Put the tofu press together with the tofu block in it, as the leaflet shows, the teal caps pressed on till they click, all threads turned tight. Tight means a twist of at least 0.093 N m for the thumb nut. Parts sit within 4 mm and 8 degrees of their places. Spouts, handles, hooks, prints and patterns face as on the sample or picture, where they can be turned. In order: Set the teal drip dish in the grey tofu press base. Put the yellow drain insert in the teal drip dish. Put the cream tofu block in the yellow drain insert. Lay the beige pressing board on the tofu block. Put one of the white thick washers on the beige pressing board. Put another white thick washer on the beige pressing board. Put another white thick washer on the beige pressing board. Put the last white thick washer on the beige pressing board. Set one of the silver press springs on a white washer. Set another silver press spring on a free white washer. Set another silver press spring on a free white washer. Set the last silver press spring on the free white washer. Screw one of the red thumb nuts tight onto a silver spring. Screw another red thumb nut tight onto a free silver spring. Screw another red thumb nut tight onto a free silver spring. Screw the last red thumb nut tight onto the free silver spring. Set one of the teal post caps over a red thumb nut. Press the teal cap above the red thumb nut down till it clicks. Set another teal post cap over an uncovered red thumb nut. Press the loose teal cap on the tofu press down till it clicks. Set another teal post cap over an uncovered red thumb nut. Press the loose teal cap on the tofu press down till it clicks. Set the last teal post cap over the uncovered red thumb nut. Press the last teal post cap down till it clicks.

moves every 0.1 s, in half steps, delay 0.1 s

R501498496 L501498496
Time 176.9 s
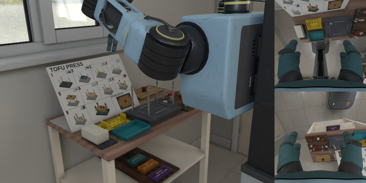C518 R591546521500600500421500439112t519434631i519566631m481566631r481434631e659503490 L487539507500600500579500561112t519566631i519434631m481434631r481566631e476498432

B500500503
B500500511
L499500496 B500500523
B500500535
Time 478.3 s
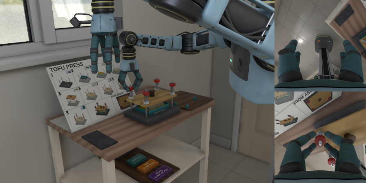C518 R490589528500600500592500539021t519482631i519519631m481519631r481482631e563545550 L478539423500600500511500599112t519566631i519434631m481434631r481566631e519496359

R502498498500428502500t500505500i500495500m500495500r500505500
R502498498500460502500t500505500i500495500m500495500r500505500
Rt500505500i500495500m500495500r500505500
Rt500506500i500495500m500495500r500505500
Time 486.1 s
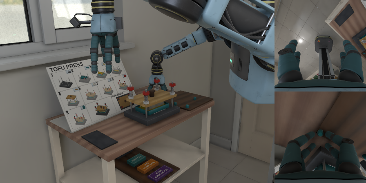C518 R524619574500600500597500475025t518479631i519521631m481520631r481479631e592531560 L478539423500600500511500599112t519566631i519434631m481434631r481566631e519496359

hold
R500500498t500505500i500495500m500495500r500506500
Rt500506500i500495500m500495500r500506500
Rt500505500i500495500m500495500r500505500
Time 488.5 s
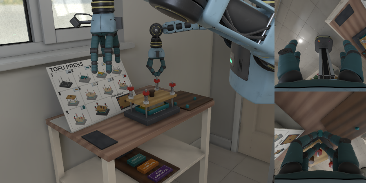C518 R523582572499600500599501512011t518487631i519514631m481507630r481495631e599520559 L478539423500600500511500599112t519566631i519434631m481434631r481566631e519496359

R440464388500454500500
R435484379500454500500
R433494375500454500500
R434498373500454500500e400570481
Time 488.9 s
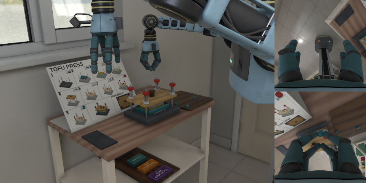C518 R514573556500600500593500536011t518487631i519514631m481507630r481495631e590528560 L478539423500600500511500599112t519566631i519434631m481434631r481566631e519496359

R434498373500454500500
R433500375500456502500
R440506386500460502500e410530467
R451514404500466502500
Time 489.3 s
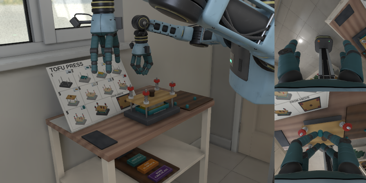C518 R503573536500600501581499559011t518487631i519514631m481507630r481495631e574539556 L478539423500600500511500599112t519566631i519434631m481434631r481566631e519496359

R467518433500474500500
R482520459498484500500
R493518481498490500500
R499514492
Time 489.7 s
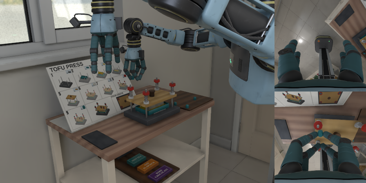C518 R496576524500600501570499571011t518487631i519514631m481507630r481495631e564542552 L478539423500600500511500599112t519566631i519434631m481434631r481566631e519496359

hold
R502502498500500502500
hold
hold
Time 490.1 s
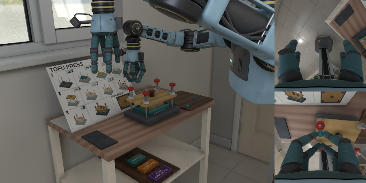C518 R496578523500600500569500573011t518487631i519514631m481507630r481495631e564542552 L478539423500600500511500599112t519566631i519434631m481434631r481566631e519496359

hold
R495504503
R489508508
R489512508
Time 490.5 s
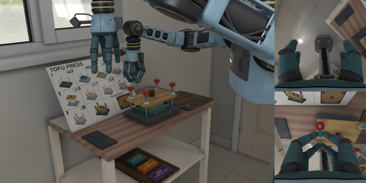C518 R495578523500600500569500572011t518487631i519514631m481507630r481495631e564542552 L478539423500600500511500599112t519566631i519434631m481434631r481566631e519496359

R493514505
R498514502
R500514500
R502512498
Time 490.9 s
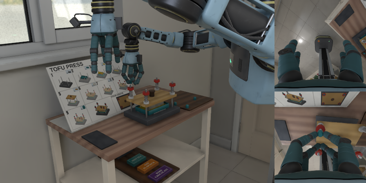C518 R494581524500600500569500572011t518487631i519514631m481507630r481495631e563543551 L478539423500600500511500599112t519566631i519434631m481434631r481566631e519496359

R502512498
R502512498
R502512498
R502508498
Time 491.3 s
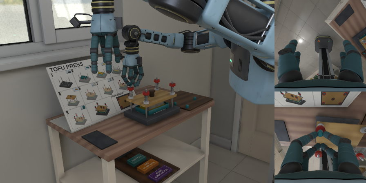C518 R494583525500600500569500572011t518487631i519514631m481507630r481495631e564544551 L478539423500600500511500599112t519566631i519434631m481434631r481566631e519496359

R502504498t500504499i500494498m500495498r500505497
Rt500501499i500498499m500498499r500502499
Rt500499500i500501500m500501500r500499500
Rt500497500i500503500m500503500r500497500
Rt500495500i500505500m500505500r500495500
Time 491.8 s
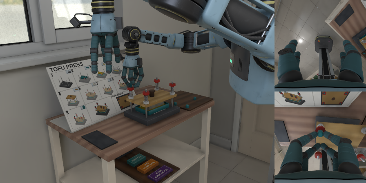C518 R494584525500600500569500572013t518486631i519515631m481508631r481493631e564544551 L478539423500600500511500599112t519566631i519434631m481434631r481566631e519496359

R502500498t500492500i500508500m500511500r500488500
Rt500496500i500504500r500489500
Ri500501500
Rr500496500
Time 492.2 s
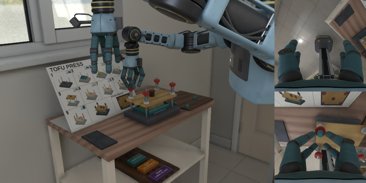C518 R494584525500600500569500572026t518479631i519521631m481517631r481483631e564544551 L478539423500600500511500599112t519566631i519434631m481434631r481566631e519496359

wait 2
R502490498
R502480498t500504500i500496500m500496500r500505500
R500472498
R500472498t500504500i500496500r500505500
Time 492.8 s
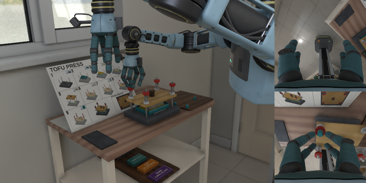C518 R494583525500600500569500572023t518481631i519520631m481519631r481481631e564544551 L478539423500600500511500599112t519566631i519434631m481434631r481566631e519496359

R500480498t500504500i500496500m500496500r500505500
R502488498t500504500i500496500m500496500r500505500
Rt500504500i500496500m500496500r500505500
Rt500504500i500496500m500496500r500505500
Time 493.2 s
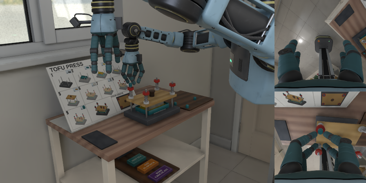C518 R493580525500600500569500572012t518486631i519515631m481514631r481488631e563543551 L478539423500600500511500599112t519566631i519434631m481434631r481566631e519496359

Rt500504500i500496500m500496500r500505500
Rt500504500i500496500m500496500r500505500
R502504498t500504500i500496500m500496500r500504500
R502508498t500504500i500496500m500496500
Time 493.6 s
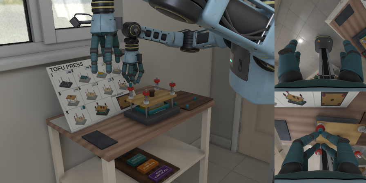C518 R493580525500600500569500572003t518491631i519510631m481509631r481493631e563543551 L478539423500600500511500599112t519566631i519434631m481434631r481566631e519496359

R502514498t500504500i500496500m500496500
R502516498t501500500i500499500m500498500r500503499
R502518498t500503498i500494497m500493497r500508496
R502524498t500507497i500489495m500488494r500513494
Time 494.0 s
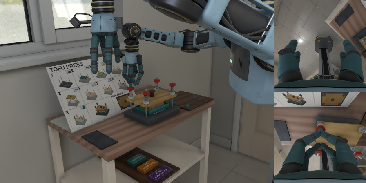C518 R493581525499600500569501572000t519494631i519508631m481508632r481494632e564543551 L478539423500600500511500599112t519566631i519434631m481434631r481566631e519496359

R502528500
R502530500t500505499i500491497m500492496r500510496
R502532500
hold
